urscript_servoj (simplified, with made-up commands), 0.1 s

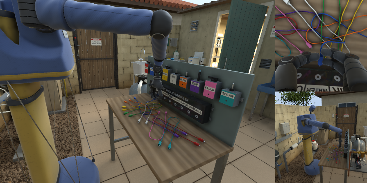R joints 87 26 -112 91 -66 -4 56, 787 -105 102, 2 1 -100, -15 99 1, 4, tips 0 -15 157, 15 8 160, -15 14 160. Torso joints 867. Base. Camera 277 -1075 550, 32 89 -33, 94 -33 2
servoj([1.5255, 0.4500, -1.9601, 1.5876, -1.1480, -0.0653, 0.9858])
rq_move(249)
set_thumb([0.000, -0.015, 0.157])
set_index([0.015, 0.008, 0.160])
set_middle([-0.015, 0.014, 0.160])
set_torso([0.867])
set_base([0.000, 0.000, 0.0000])

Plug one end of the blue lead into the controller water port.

servoj([1.5214, 0.4355, -1.9661, 1.5357, -1.1403, -0.0521, 0.9862])
rq_move(255)
set_thumb([0.000, 0.001, 0.148])
set_index([0.015, -0.006, 0.151])
set_middle([-0.015, -0.001, 0.152])
set_torso([0.869])
set_base([0.000, 0.000, -0.0005])
